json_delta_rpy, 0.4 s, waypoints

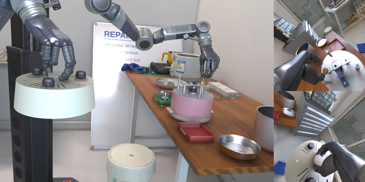R 408 -267 306, 0 0 -100, 99 15 0, 32, tips 15 23 124, 24 70 125, 6 71 125, -10 43 56, -22 42 51. L 510 527 220, 0 0 -100, -78 63 0, 28, tips 14 -25 124, 24 -67 125, 6 -69 126, -10 -40 66, -22 -39 59. Base. Camera 927 -674 460, -53 80 -28, 81 58 9

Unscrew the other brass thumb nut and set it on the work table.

{"right": {"position": {"x": 0.2, "y": 0.0, "z": 0.4}, "grip": 0.17, "thumb": {"thumb_x": 1.0, "thumb_y": 26.0, "thumb_z": -8.0}, "index": {"index_x": -1.7, "index_y": -13.1, "index_z": -4.1}, "middle": {"middle_x": 0.2, "middle_y": -13.4, "middle_z": -4.7}, "ring": {"ring_x": -0.4, "ring_y": -0.4, "ring_z": 0.0}, "little": {"little_x": 0.7, "little_y": -0.9, "little_z": 0.7}}, "left": {"position": {"x": 0.2, "y": 1.7, "z": -34.2}, "rotation": {"roll": 0.1, "pitch": 0.0, "yaw": 0.3}, "thumb": {"thumb_x": 0.1, "thumb_y": 0.1, "thumb_z": 0.0}, "index": {"index_x": 0.0, "index_y": 0.1, "index_z": 0.0}, "middle": {"middle_x": 0.0, "middle_y": 0.7, "middle_z": 0.0}, "ring": {"ring_x": -0.1, "ring_y": 0.0, "ring_z": 0.2}, "little": {"little_x": 0.5, "little_y": -0.1, "little_z": -0.2}}}
